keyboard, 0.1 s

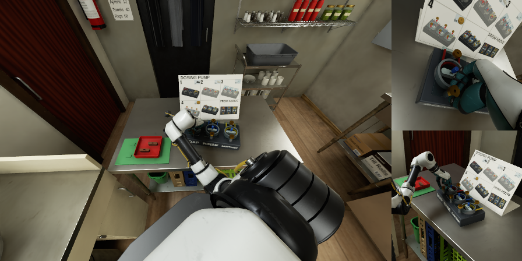R -18 578 480, -2 100 0, 43 1 90, 17, tips 14 30 124, 24 63 125, 6 61 125, -10 42 56, -22 42 51. Base. Head -40 50. Camera 682, 0 77 64, 100 0 0

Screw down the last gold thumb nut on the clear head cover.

> r1 e11 x15
